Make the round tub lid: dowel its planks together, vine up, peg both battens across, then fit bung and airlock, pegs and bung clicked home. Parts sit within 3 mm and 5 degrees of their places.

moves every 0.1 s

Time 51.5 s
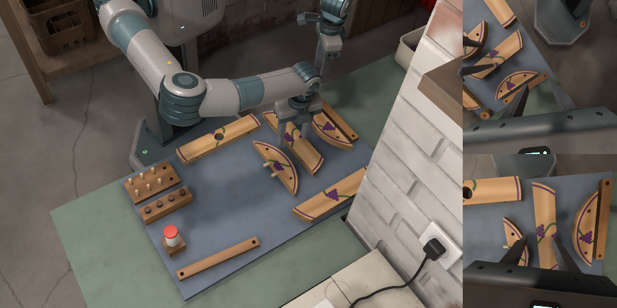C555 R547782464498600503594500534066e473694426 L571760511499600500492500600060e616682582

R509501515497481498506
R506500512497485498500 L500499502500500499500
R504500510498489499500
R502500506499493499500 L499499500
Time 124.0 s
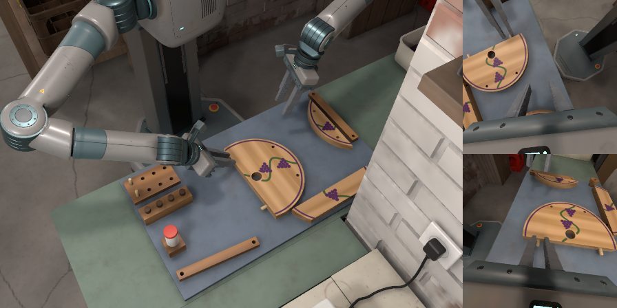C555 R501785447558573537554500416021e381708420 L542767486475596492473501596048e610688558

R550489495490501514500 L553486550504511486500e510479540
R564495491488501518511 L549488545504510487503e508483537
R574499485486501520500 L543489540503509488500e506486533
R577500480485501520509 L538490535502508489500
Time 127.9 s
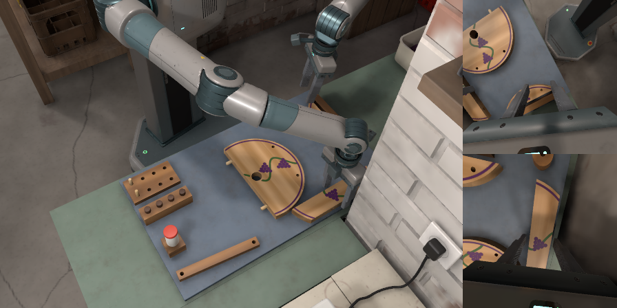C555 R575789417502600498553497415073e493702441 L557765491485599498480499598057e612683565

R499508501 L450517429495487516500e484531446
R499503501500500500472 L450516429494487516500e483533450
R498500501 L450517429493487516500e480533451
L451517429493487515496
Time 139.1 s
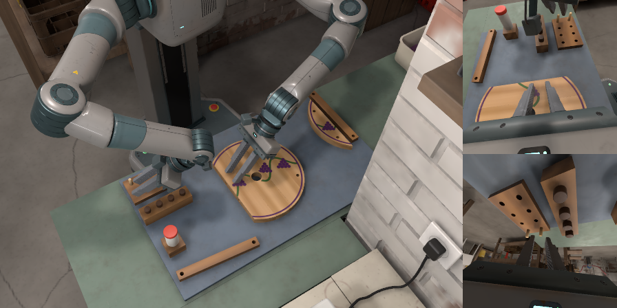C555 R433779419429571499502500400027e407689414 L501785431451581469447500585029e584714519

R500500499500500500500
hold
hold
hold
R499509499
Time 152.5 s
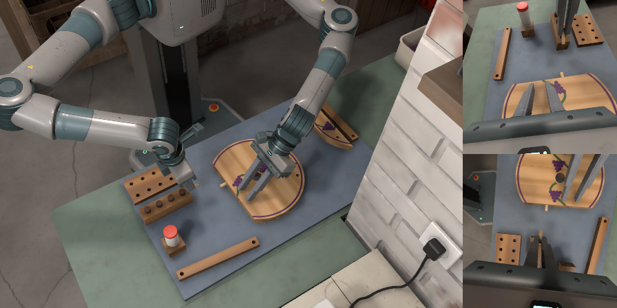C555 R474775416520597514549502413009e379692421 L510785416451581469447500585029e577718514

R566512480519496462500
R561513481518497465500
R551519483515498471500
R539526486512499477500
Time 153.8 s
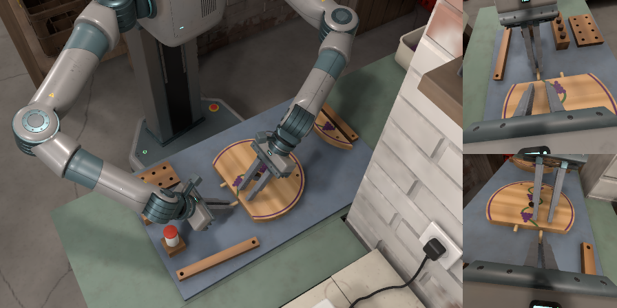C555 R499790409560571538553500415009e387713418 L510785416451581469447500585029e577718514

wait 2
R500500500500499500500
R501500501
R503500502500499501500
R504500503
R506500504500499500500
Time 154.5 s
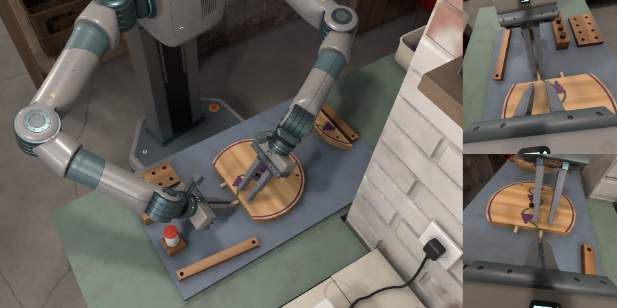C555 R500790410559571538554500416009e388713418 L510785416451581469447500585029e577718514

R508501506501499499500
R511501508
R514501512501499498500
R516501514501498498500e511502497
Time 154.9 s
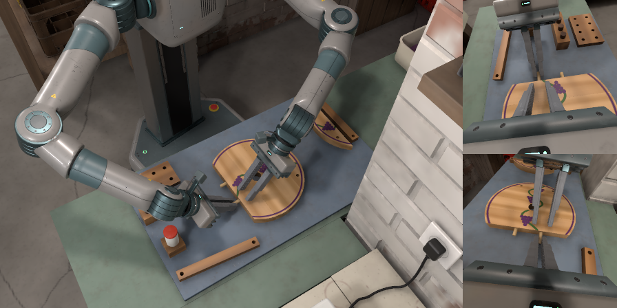C555 R501790411559571538554499416009e389713417 L510785416451582469447500585029e577718514

R516500514e511501497
R517500515e514502496
R516500514e511501497
R513500512
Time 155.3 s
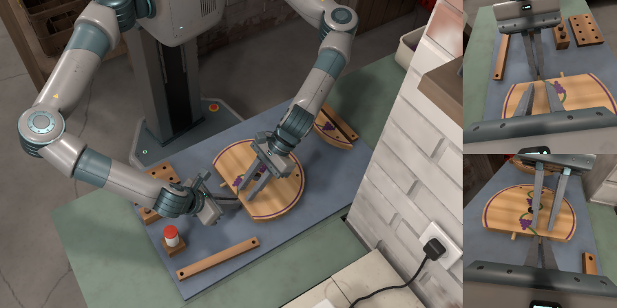C555 R504790413560571538554499416009e391712417 L510785416451582469447500585029e577717514

hold
hold
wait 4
R505501505502499500500 L496513502501500500500
R500501500501500500500 L498501501500500501500
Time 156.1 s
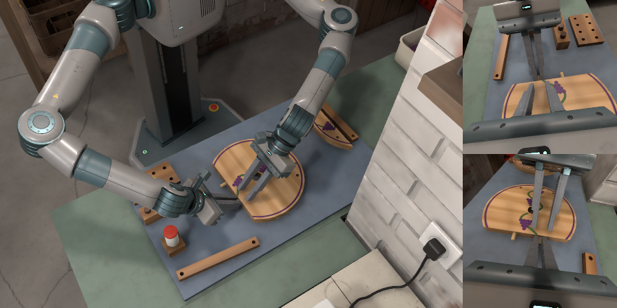C555 R504790413559571538554499416009e391712417 L510785416451582469447500585029e578717514

R499501499 L500488503
R499501500500500500512 L504475509500501500500
R499501500 L514465524501503497500
L525463540503505495503
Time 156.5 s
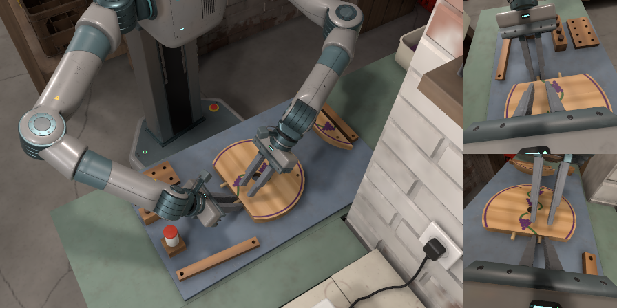C555 R504790412559571539555500416021e391712417 L512780419451582470447500585030e581713516

L535467556504507493500
Re504501499 L542470566505508491503e538464538
L546472571505509490500e539465544
R500498501 L548472574506509490503e536465546
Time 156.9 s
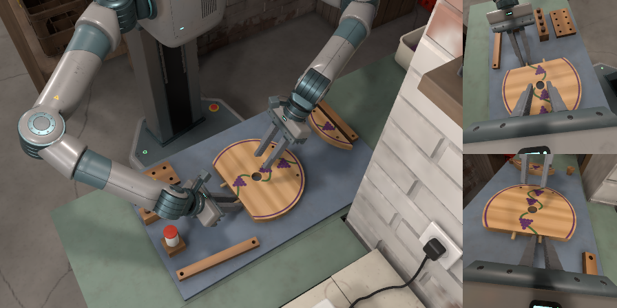C555 R504790412559571539555500416021e390712417 L524769438457587477454501589036e593701528

R502488503499499501500 L548473575506509490500e533468548
R506478506499497502500 L548472575506509490503e530469550
R516475516497491504500 L548472575505509490500e528472553
R526479527495484507504 L548472575505509490503e525473555
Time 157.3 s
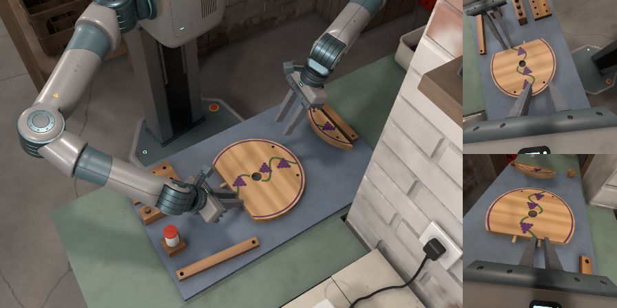C555 R506785414557572540557500418021e392709416 L539760461466593485463501593042e604690545

R539488540492476509500 L549473575505509490500e522474557
R548494548489470511505 L549473575505510489503
R554498553486467511500 L549473575504510489500
R555499555485466510505e605478501 L548472575504509489503
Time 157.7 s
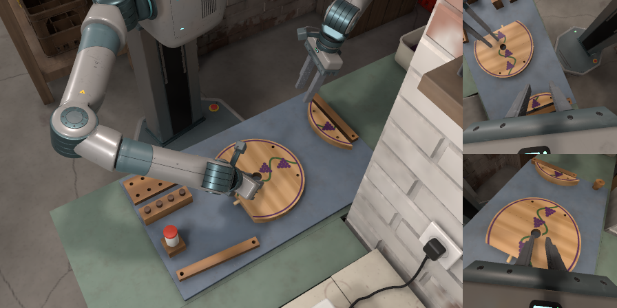C555 R520782428535582546579500439030e416703412 L555751485476597492473501596048e612682565

R555500556484466509500e607479510 L547472574504509489500e512483565
R555499556483465507505e606480518 L546473572504509489503e508485563
R555500556482465505500e603483527 L543475567503508490500e505488561
R555500555482466503506e599485534 L539478562503507491500
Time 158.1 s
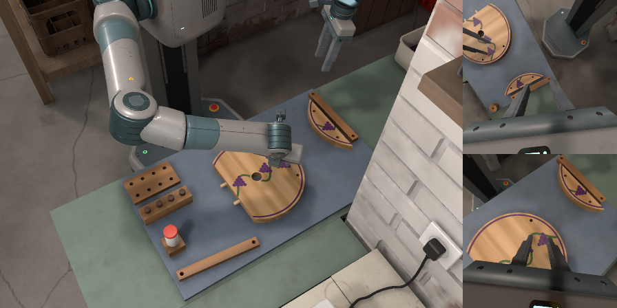C555 R539782446510592538597500475040e450696417 L571743508487599497483501598054e615677587

R554500554482467502500e592487540 L534480554502507492500
R551500551483468500505e584488544 L530482548502506492504
R547500548484470499500 L525484540502505493500
R543500544486472497503 L520487533502504494500
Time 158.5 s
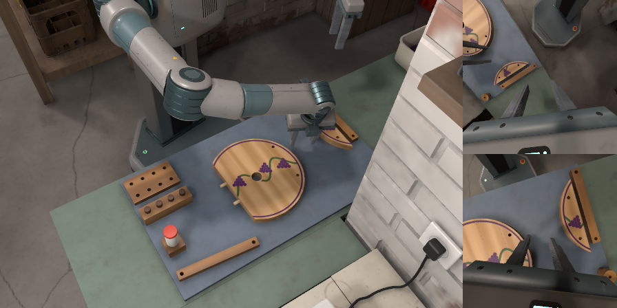C555 R556783463497598521599500512051e478691430 L582737525496600499490501599058e615676604

R538499539487476496500 L516488527501503496500
R534499534489478496503 L513491522501503497500
R529499528491482496500 L508493515
R524500524493485496504 L503496507501501498503
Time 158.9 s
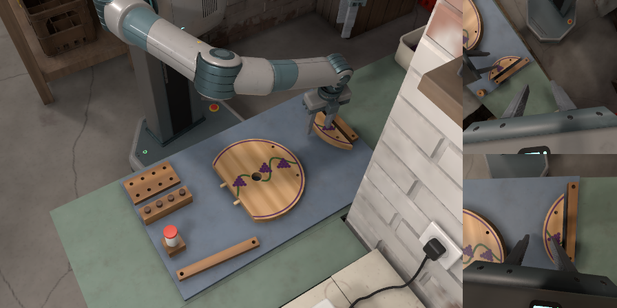C555 R568783475497600506593500538057e494690443 L587734533499600500493500600058e614677612

R518500519494488497500 L500498502
R514500515496490497500
R509499510497494498500
R504499506
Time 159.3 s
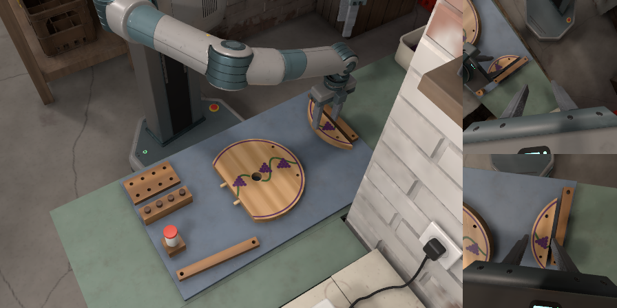C555 R574783480499600501587500549061e499689448 L587733533500600500493500600061e614676612

hold
hold
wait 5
R498498501
R498497501
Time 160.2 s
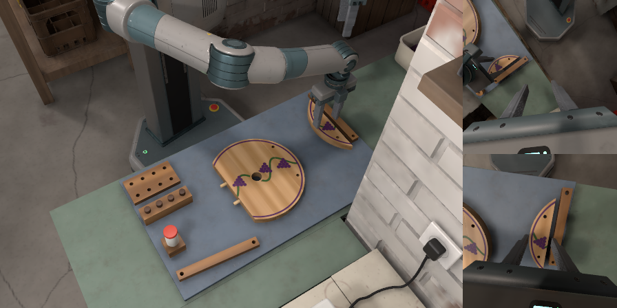C555 R574783481500600500587500549061e500689449 L587734533500600500493500600061e614676612

hold
R498498500
hold
hold
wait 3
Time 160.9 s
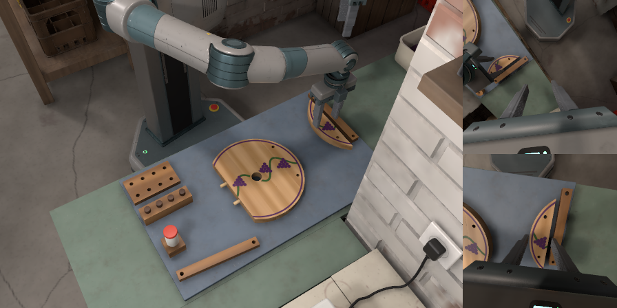C555 R574782481500600500587500549061e499689449 L587734533500600500493500600061e614676612

R498504500
R497510499
R496517499
R497521499
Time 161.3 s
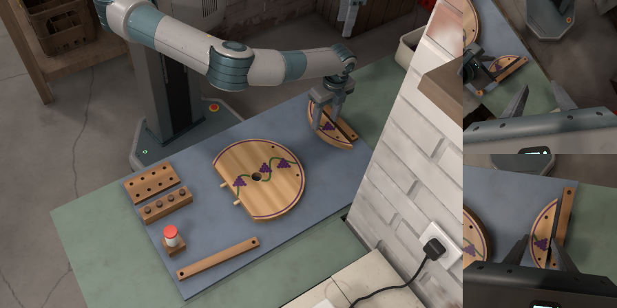C555 R574786481500600500587500549061e500690448 L587734533500600500493500600061e614676612

R498520500
R499515500
R499509501
R499504500500500500484
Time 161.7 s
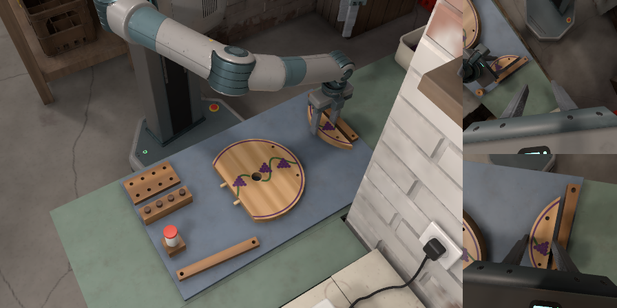C555 R574791481500600500587500549061e500694449 L587734533500600500493500600061e614676612

hold
hold
R498499500
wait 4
R499497500e502496503
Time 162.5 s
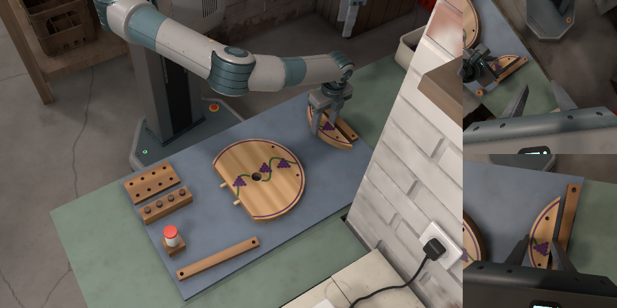C555 R574791481500600500587500549055e500694448 L587734533500600500493500600061e614676612

R499485500e500489502
R499470500 L497500498
R497454497 L492506488499498503500
R495443492 L484513474499496506497
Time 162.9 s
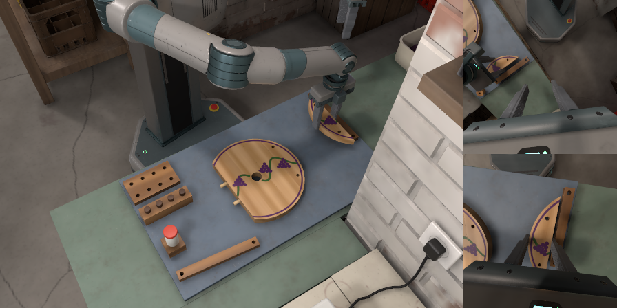C555 R574782480500600500587500549055e499689448 L586735531499600500492500600061e614677611

R490439483 L476522457499493509500e505505461
R485440473 L469529443498490511500e504507448
R478448458500499500500 L464533436498489513500e503511442
R472458446 L462534433497489514500e502518442
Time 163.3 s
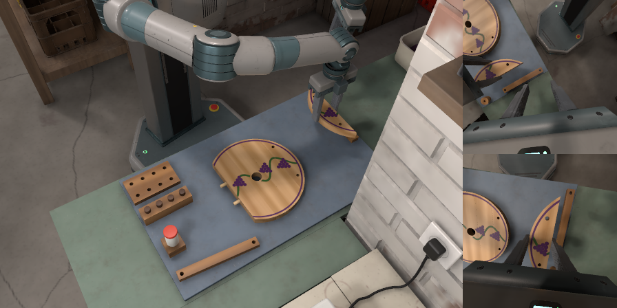C555 R569763470500600500587500550055e492678444 L577744513486599498482499598058e616678596

R467472436 L462535432496489514500e500521443
R462484430500499500500 L462535432495488514497
R457493428 L462536432495488514500
R452497428500499500500e448503467 L462536432494488514500
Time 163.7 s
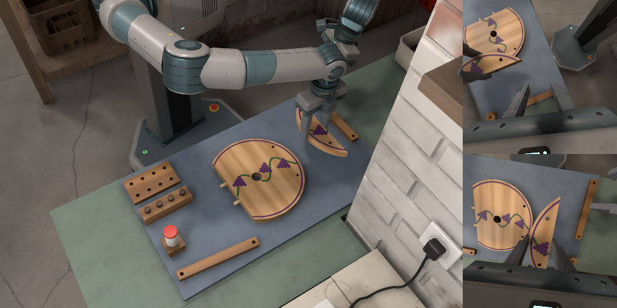C555 R557758448500600500586500551055e476675433 L565756491471595492470499595055e615685577

R445498433e444502469 L462535432494488513500
R439498439500499500500e440502471 L463534433493488513500
R432498447e434502473 L465532435493489512500
R427499454500499501500e431502477 L467531439493490511497
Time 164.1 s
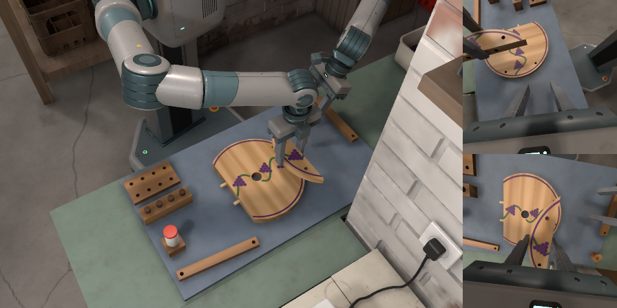C555 R537758427501600500586499552055e455675422 L553768469459590482458499591055e612696561

R422499463500499501500e426503480 L470528445494490510500
R419500471500498501500e424502485 L473526451494491509500
R420504479 L477523458494492508500
R423511485 L481522465495494507500
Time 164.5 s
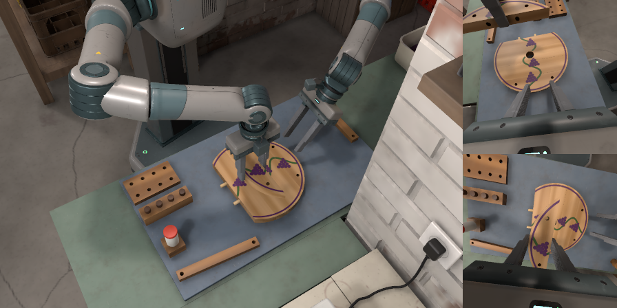C555 R511759417501600500585499553055e430675417 L544776453453584473450499586052e608706550

R433523489 L487522474496495505500
R445533492 L491521483497497503500
R460543495 L495518491498498502497
R473547497e482523497 L498515496499499501497
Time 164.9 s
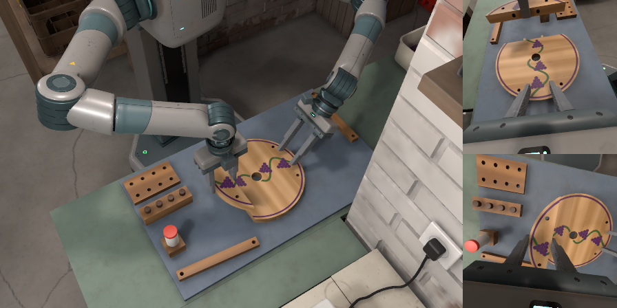C555 R493771414500600501585500553055e411682415 L541783447450581469447500585049e605713546

R484546499500499500500 L497515500
R491543500 L496516502501500499500
R495537501 L495518503
R498532501 L494523503503501499500
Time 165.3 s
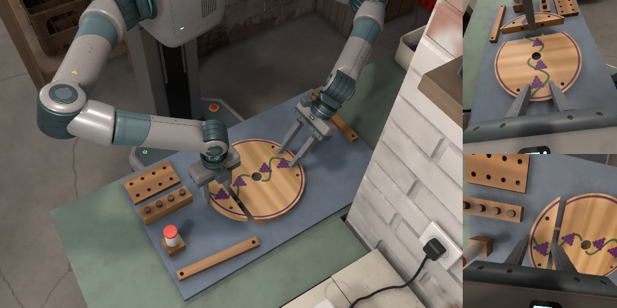C555 R490785414500600500584500554055e409689414 L541785446451581468446500584049e605715545

R499524500 L494524504
R500517499 L494525504
R500510499
hold
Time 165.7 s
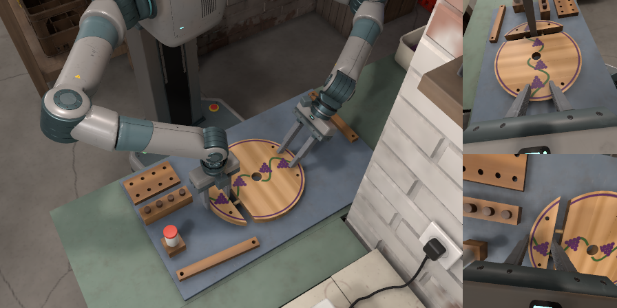C555 R490790414500600500584500554055e410693413 L541785446451581468446500584049e605716545

hold
hold
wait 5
R501500498
hold
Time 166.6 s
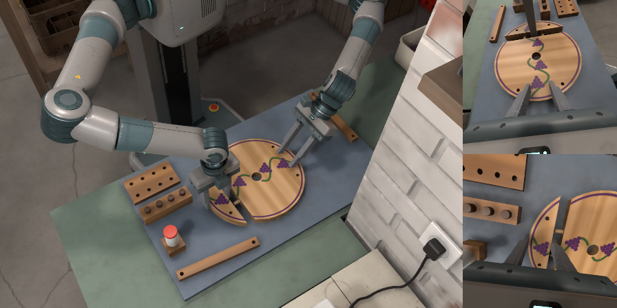C555 R490791414500600500584500554055e410693413 L541785446451581468446500584049e605716545

hold
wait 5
R501501500499500500500
R503502501
R504502502
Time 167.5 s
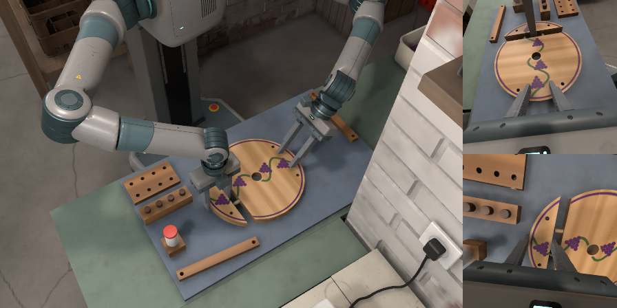C555 R490791414500600500584500554055e411693413 L541785446451581468446500584049e605716545

R505502502
R505501502
R505500502
hold
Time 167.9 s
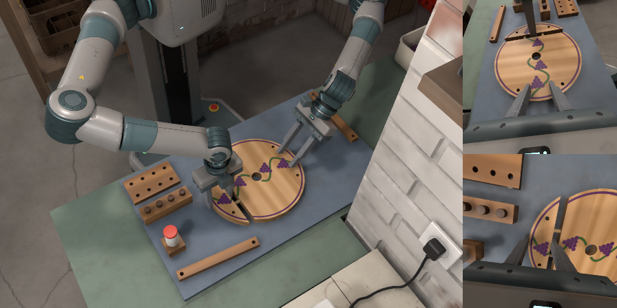C555 R492791415500600500584500554055e413693413 L541785446451581468446500584049e605716545

hold
R501500500
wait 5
R500501499
hold
hold
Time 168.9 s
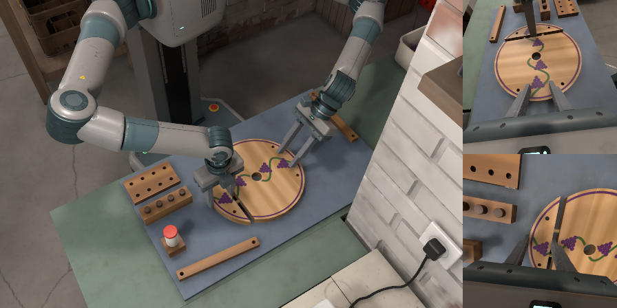C555 R492791415500600500584500554055e413694413 L541785446451581468446500584049e605716545

hold
R500501499500500500510
R500501499500500500505
hold
hold
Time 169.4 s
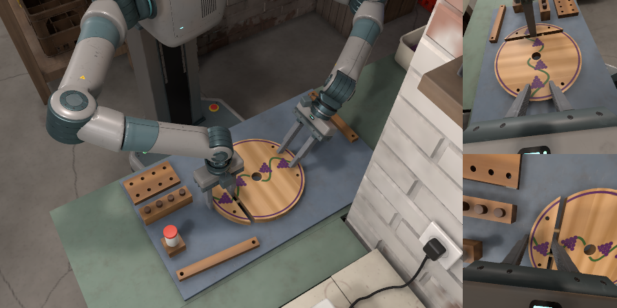C555 R492792415500600500584500554060e413694413 L541785446451581468446500584049e605716545

hold
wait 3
R500500500501500498500
R500495500505500492500e480502501
R499491500511500484500e459507504
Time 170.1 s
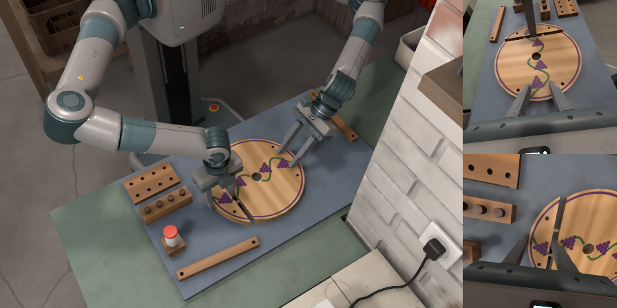C555 R493791416504600503584495554060e411694413 L541785446451581468446500584049e605716545

R499489499515500477500
R499491498516500475504
R504492500512501481500
R508495503507501489500
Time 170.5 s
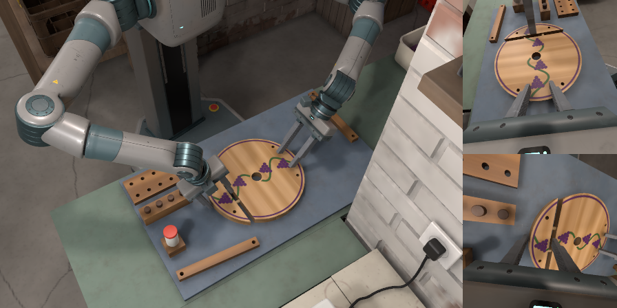C555 R493788416528594518579467551064e394699416 L541785446451581469446500584049e605716545

R512498507503500495500
R513499508
R512500508501499498500
R511500507502499497500
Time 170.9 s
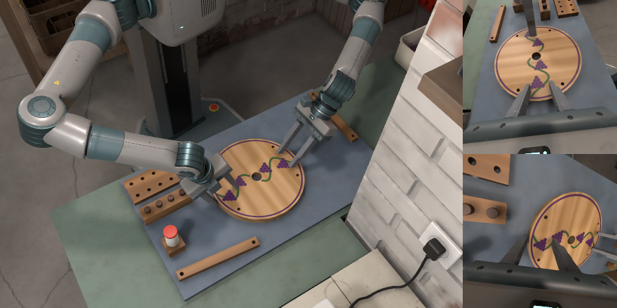C555 R496787418531593519578464550065e395700415 L541785446451581469446500584049e605716545

R508500505
hold
hold
hold
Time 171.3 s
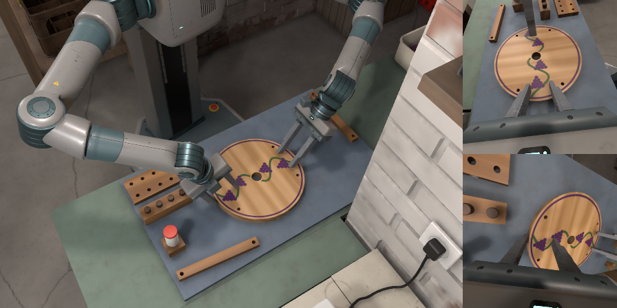C555 R496787418531593520578463550065e395700415 L541785446451581469447500584049e605715545

hold
R503500502500500499500 L495512502501500501500
R500500500500501500500 L498500501500500501500
R498499498 L500489503500497500500e503489503
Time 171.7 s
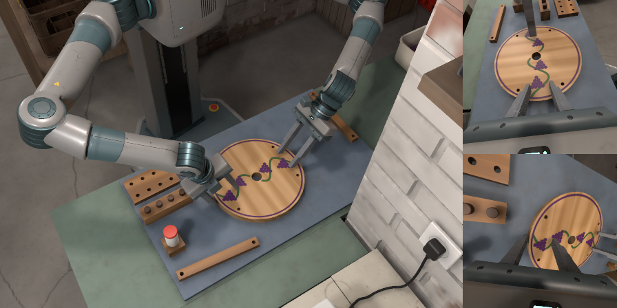C555 R496787417530593519579464550064e395700415 L541785446451581469446500584049e605716546

R497497498500500500500 L504479507501494498500e505477505
L512475515503487496500
L520479525505479493500
L528490534508471492500
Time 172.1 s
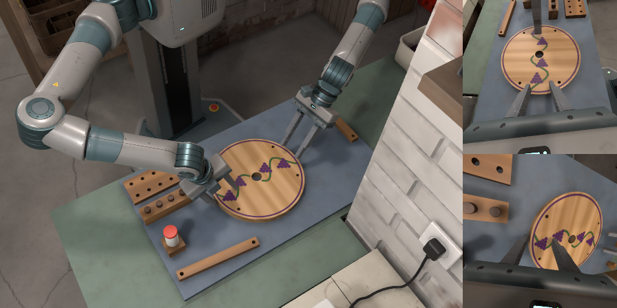C555 R495786417530593519579464551064e394700416 L545779451461585464433500574049e608706549

L533498538511466491500
L536503540513463491500
L537504541514462492497
L537504542514462493500
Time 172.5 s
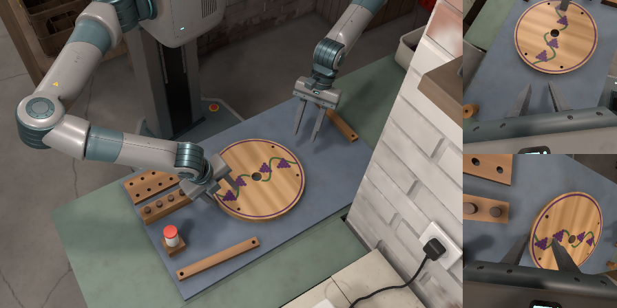C555 R495787417530593519579464550064e394700416 L557779464484592465409500541046e610694556

L537504542515462495500e501479509
L537504542515462497500
L537504541516462498500
L534504539515464499500
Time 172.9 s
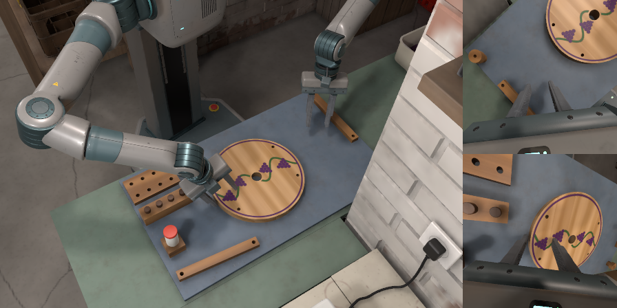C555 R495787417530593519579464550064e394700416 L569781477499598478400499499046e611688561

L531504537514467501497
L528503533512470502500
L525502529511474502500
L521502524509478502500e502498507
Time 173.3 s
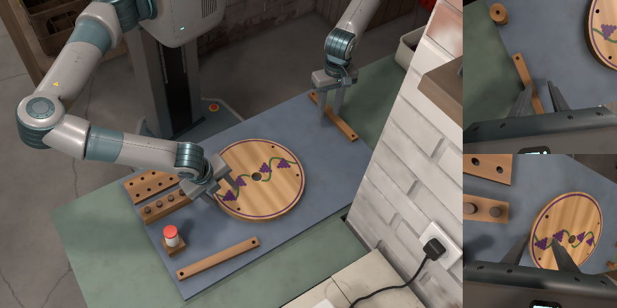C555 R495787417530593519579464551064e394700416 L578782488502600492406500466043e612687565

L517502520508482502500
L514502517506485502500
L510501513504489502500
L507501509
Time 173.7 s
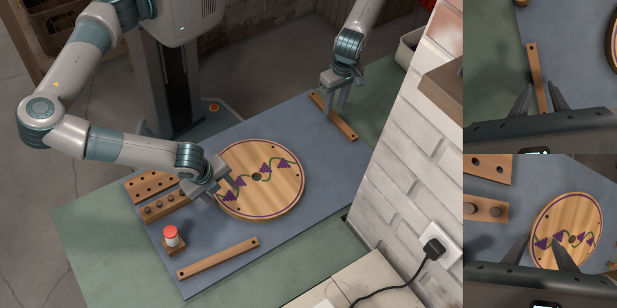C555 R495787417530593519579464550064e394700416 L583782493501600499413500451043e613687567

L503500505501497501500
hold
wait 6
R499498502 L501500501
hold
